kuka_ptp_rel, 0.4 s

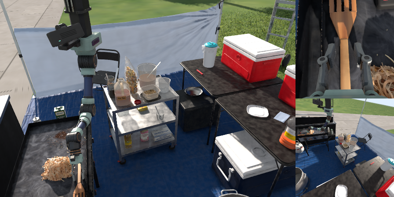R joints -14 25 74 13 -59 161, 608 199 864, 58 34 -74, 51 -86 0, 38. Torso joints 289. Base. Camera 1292 877 1978, -79 -26 -55, -30 95 -3

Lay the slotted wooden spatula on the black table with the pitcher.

PTP_REL {A1 -0.02, A2 0.03, A3 0.33, A4 -0.11, A5 -0.33, A6 0.12}
GRIP(0.2)
